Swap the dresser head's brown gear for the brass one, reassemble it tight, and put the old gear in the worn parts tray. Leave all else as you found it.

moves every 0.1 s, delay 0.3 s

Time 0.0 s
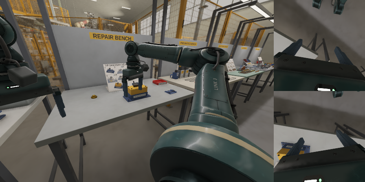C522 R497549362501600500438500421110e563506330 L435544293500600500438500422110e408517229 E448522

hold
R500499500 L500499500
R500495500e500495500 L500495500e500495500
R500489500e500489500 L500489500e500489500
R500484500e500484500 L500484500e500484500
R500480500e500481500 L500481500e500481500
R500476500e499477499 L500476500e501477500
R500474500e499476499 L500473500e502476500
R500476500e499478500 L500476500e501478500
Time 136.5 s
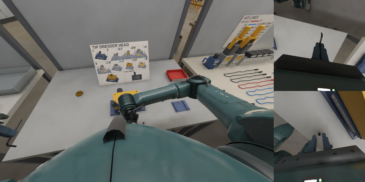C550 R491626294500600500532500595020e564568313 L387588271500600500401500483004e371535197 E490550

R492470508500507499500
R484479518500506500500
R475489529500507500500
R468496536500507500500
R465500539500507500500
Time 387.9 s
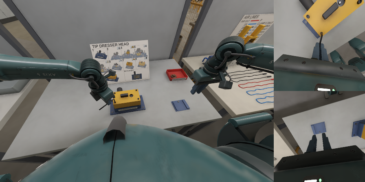C550 R574587319500600500401500483020e630529269 L464600312502600506573502432004e395526283 E490550

L503500518501560500500
L507500517501560499500
L511500516501561499500
L514500513501561499500e519504514
L516500510501558499500e519502513
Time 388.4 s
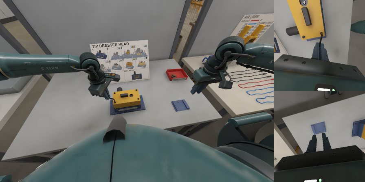C550 R573587319500600500401500483020e630529269 L462600321507600500475502403004e395528283 E490550

L512500506500539499500
hold
hold
hold
R484496505500518496515 L501500499501491499500
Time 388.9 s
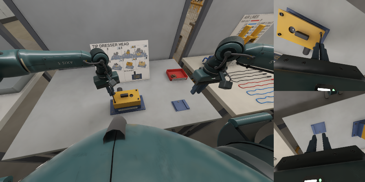C550 R574587319500600500401500483020e630529269 L467600327504600494407501464005e403530289 E490550

R468491509499537491500 L498500497501478499500
R458489510498546488500e460459559 L497496497500481499500
R456488509496549488500e451462557 L498491498500490499500
R455488508494551489500e447469550 L501480499
R454488507492550490500e447478542 L501472500500500499500
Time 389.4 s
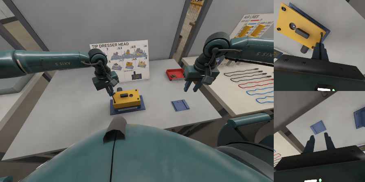C550 R567585321507600499401507508033e624523279 L466600326505600496413502451004e401530288 E490550

R452487507490550492500e450485534 L506472502506504490500
R451487507489550494500e455492527 L512480502513508478500
R449487507488550496500e463497520 L515484501517510471500
R448487508487550498500 L517484500517511468500
R448486509487550500500 L518482500516512467500
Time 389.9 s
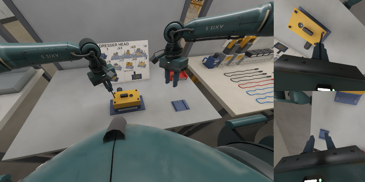C550 R540578325515594471455533583035e598508303 L467589326516599502416514448004e398526285 E490550

R447486510487550503500 L517482499514511468500
R446486512488550506500e495503503 L510487500510507478500
R446486514489551507500e501500500 L504495500504503490500
R447487515490550509500e506498497 L501499500
R448489515492549511500e509496495
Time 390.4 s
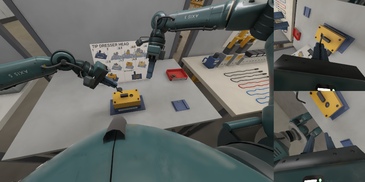C550 R516572330484585451528552581035e583509311 L475581326563575518430566473004e381538269 E490550

R453502509495536509500
R459516500498519505500
R474518496500507502500
R490509498
hold
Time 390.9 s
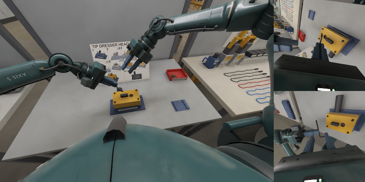C550 R486568336436572473567570526035e583508311 L476579326570569518435573477004e380541267 E490550

hold
hold
R500500500
R497503499501500500485
R490511496501500498500
R484518494501499497500
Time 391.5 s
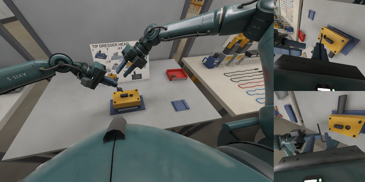C550 R481572335434571476567570524035e580510313 L476579326570569518435573477004e380541267 E490550

R483518495501499497500
R486516496
R489513496
R492510497
R496505498
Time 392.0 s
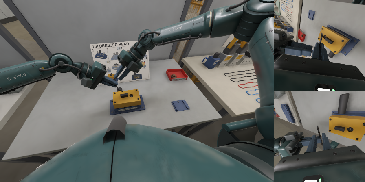C550 R477577334436573476569568525020e574511315 L476579326570569518435572477004e380541267 E490550

hold
R500500500
R500500500501500500480
R500500500
hold
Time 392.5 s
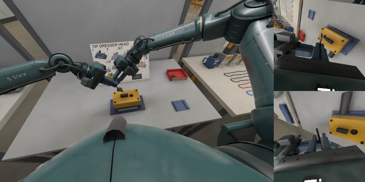C550 R472582332437574476569567525020e570512316 L476579326570569518435573477004e380541267 E490550

hold
hold
hold
L500500500500500500526
hold
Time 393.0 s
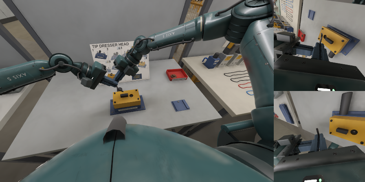C550 R472582332437574477569567526005e570512316 L476579326570569518435573477004e380541267 E490550

hold
hold
hold
hold
L495495499
L482483495
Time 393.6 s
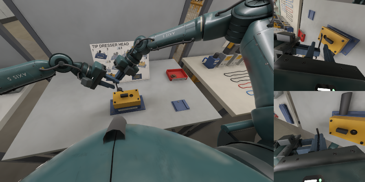C550 R472582332437574477569567526004e570512316 L476579326570569518435573477029e380541267 E490550

L470475491500500501500
L463479485499501503500e483486472
L459489479498502507500
L455501472497502511500
R508501499500497498500 L452509468497502513500
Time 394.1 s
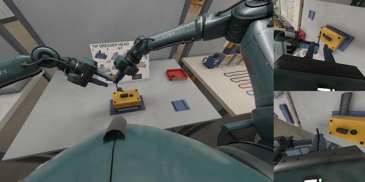C550 R472582332437574477569567526004e570512316 L469574324570569519435572477030e376539262 E490550

R529508495502488494500e509497498 L451512466496503514500
R548514493505481491500 L451512467496503515500
R556516492506478490500 L451512467496503515500
R557516492507477490500 L450513466496503515500
R557516492508477490500 L449512466497503515500
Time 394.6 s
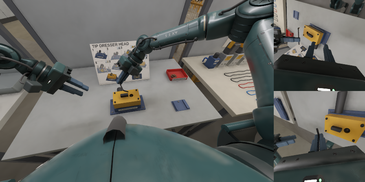C550 R478583331442577473570564532004e572512316 L446574310556582513422558477030e369534243 E490550

R557516493508478490500e524503492 L449512466497503516500
R557515494509478491500e529510491 L449512466497503516500
R557515494510477492500e531510489 L449512467496503515500
R556515495511477493500e533511486 L449511467497503515500
R556515495511477494500e534511483 L449511466497503516500
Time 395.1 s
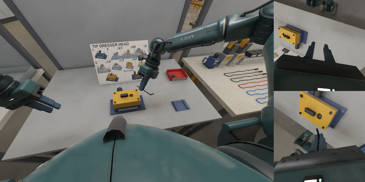C550 R510592327471590466558545569004e584511312 L417580291530595506407531479030e366534223 E490550

R555515496511477495500e537515479 L449511466497502516500
R555515496511478496500e537515475 L457509472498502513500
R554515496512478497500e540521469 L476506484499501508500
R553514497512478498500e541520463 L492502495
R553515497512478498500e539523458 L499500500499500501500
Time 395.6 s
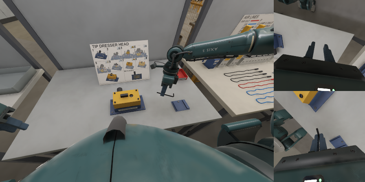C550 R539600324492597478527524593004e602518304 L390586274504600501402504482030e369534202 E490550

R548518497511480499500e532522458
R538525498509484500500
R525534499506489500500
R512545500e501515500 Le499500500
R503543500
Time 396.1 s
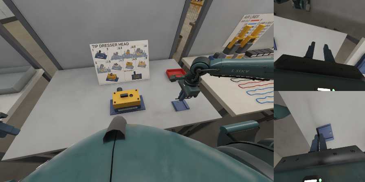C550 R566608322499600497489503599004e622528284 L387586271500600500402500483030e370534198 E490550

R500525500500500500500
hold
hold
hold
R500509501 Le500491499
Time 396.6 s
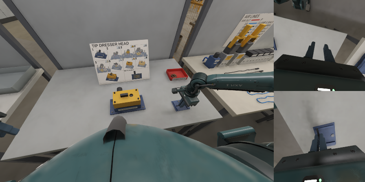C550 R571625322500600500482500598004e624535282 L387586271500600500402500483030e370534198 E490550

R501518502e495503507
R501520501
R500515500
R500507501
hold
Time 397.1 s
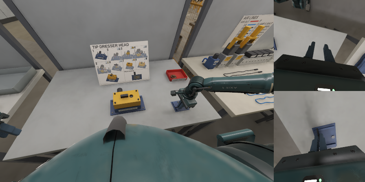C550 R571632323500600500482500598004e623537284 L387588271500600500402500483030e370534198 E490550

R500503500
hold
hold
R500501500
R500500500500500500518
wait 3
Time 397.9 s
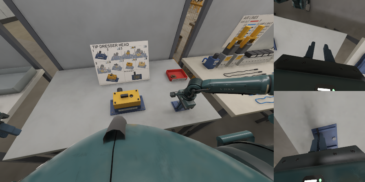C550 R571634323500600500482500598004e622538285 L387588271500600500402500483030e370534198 E490550

R500496500
R500481500
R500464500500500501538
R500452500
R500448499
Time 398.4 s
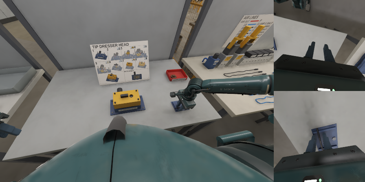C550 R571633323500600500482500598022e622538284 L387588271500600500402500483030e370534198 E490550

R500446499
R501450499
R501468500
R500488500499499499500
hold
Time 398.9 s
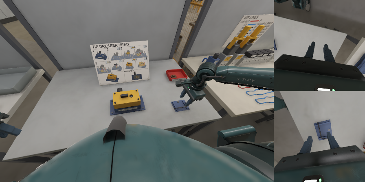C550 R571609323499600501482499598054e627534276 L387588271500600500402500483030e370534198 E490550

hold
hold
hold
R500501500
hold
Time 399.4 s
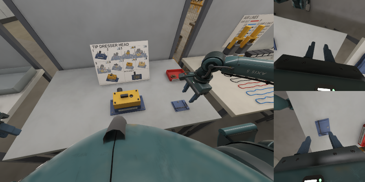C550 R571601323499600500482500598060e628533274 L387588271500600500402500483030e370534198 E490550

R500501500
hold
hold
hold
hold
hold
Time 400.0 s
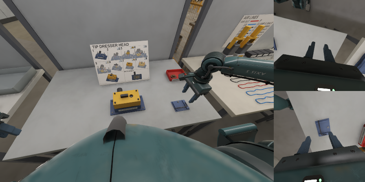C550 R571601323499600500482500598060e628533274 L387588271500600500402500483030e370534198 E490550

hold
hold
hold
hold
hold
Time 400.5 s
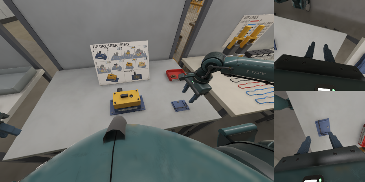C550 R571601323499600500482500598060e628533274 L387588271500600500402500483030e370534198 E490550

done
